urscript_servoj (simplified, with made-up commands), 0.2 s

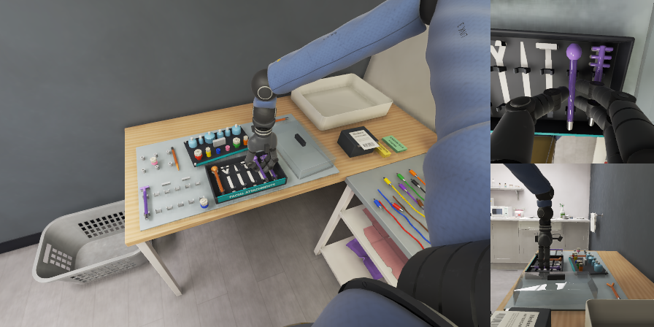R joints 109 44 -136 109 -55 3 -116, 700 -337 51, -1 0 -100, -6 -100 0, 7, tips 0 -16 176, 15 13 178, -15 14 178. Torso joints 697. Camera 131 -37 753, 63 -26 -73, -38 -93 0
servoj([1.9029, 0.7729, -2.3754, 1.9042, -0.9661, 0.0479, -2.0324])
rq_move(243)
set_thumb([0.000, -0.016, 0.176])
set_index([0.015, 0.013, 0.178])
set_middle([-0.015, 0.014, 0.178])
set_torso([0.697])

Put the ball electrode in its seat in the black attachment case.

servoj([1.8718, 0.7878, -2.3412, 1.8981, -0.9840, 0.0293, -2.0444])
rq_move(255)
set_thumb([0.000, -0.009, 0.174])
set_index([0.015, 0.008, 0.176])
set_middle([-0.015, 0.009, 0.176])
